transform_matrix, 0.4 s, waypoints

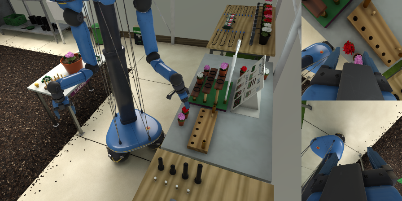R 266 -451 165, 0 0 -100, 0 -100 0, 94. L 503 315 151, 4 30 -95, 99 -13 0, 72. Base. Camera 1402 -206 1097, -72 22 -66, 36 93 -8
right matrix: 1.000 0.000 0.000 0.266 0.000 -1.000 -0.001 -0.451 0.000 0.001 -1.000 0.165; gripper: 0.094
left matrix: 0.123 0.992 0.038 0.503 0.946 -0.129 0.297 0.315 0.300 -0.001 -0.954 0.151; gripper: 0.072
base: 0.000 0.000 0.000

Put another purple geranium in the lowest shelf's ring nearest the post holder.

right matrix: 1.000 0.000 0.000 0.266 0.000 -1.000 0.000 -0.450 0.000 0.000 -1.000 0.165
left matrix: 0.005 1.000 0.001 0.543 0.955 -0.005 0.296 0.270 0.296 0.000 -0.955 0.116
